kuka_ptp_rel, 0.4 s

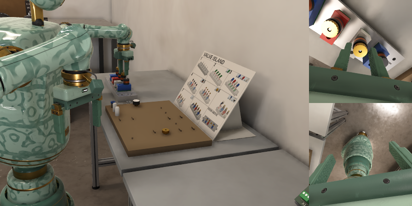R joints 144 85 -112 138 -117 127 -141, 311 -340 182, 0 0 -100, -50 -86 0, 110. L joints 96 111 -87 107 126 -109 78, 279 596 89, 0 1 -100, 73 -68 0, 36. Torso joints 289. Base. Camera 531 -1057 520, -5 94 -34, 100 6 3

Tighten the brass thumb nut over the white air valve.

R: PTP_REL {A1 0.17, A2 0.00, A3 0.11, A4 -0.01, A5 0.04, A6 0.22, A7 -0.11}
L: PTP_REL {A1 -4.68, A2 0.24, A3 3.11, A4 -0.09, A5 0.53, A6 2.28, A7 19.06}
L: GRIP(0.1)
SET_torso({t1 -0.9})
